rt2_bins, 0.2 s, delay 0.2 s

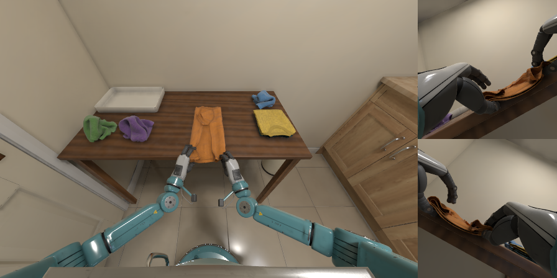R 505 -61 810, 81 34 -47, 50 0 86, 0, tips 14 45 121, 20 56 125, 4 57 123. L 518 71 821, 81 -34 -47, -50 -1 -86, 45, tips 15 -18 124, 21 -78 125, 4 -79 125. Base. Head 0 49. Camera 149 0 1353, 66 0 -75, 0 -100 0

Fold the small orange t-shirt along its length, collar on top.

0 128 128 128 128 128 128 255 128 128 128 128 128 128 128 128 128 126 128 127 128 128 128 174 128 123 127 128 131 128 128 130 128 128 128 128 128 128
